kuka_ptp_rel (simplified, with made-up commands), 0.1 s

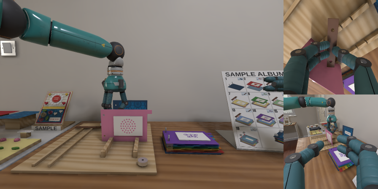R joints 90 22 2 28 106 -99 4, 636 -15 213, -22 98 0, 98 22 0, 26, tips 0 -22 146, 12 21 147, -12 21 147. L joints 99 86 -79 82 -80 82 9, 545 440 97, 1 0 -100, 99 -17 1, 3, tips 0 11 144, 12 -10 145, -12 -10 146. Torso joints 401. Base. Head 36 4. Camera 173 53 214, 81 58 -8, 58 -81 0

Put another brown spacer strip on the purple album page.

R: PTP_REL {A1 -0.03, A2 0.00, A3 0.01, A4 0.06, A5 0.01, A6 0.00, A7 0.03}
R: GRIP(26.7)
L: PTP_REL {A1 0.28, A2 -1.40, A3 0.34, A4 0.22, A5 -0.44, A6 0.32, A7 -2.38}
L: GRIP(0.2)
L: SET_thumb({thumb_x 0.0, thumb_y -0.9, thumb_z 0.0})
L: SET_index({index_x 0.0, index_y 1.1, index_z -0.1})
L: SET_middle({middle_x 0.0, middle_y 1.0, middle_z -0.1})
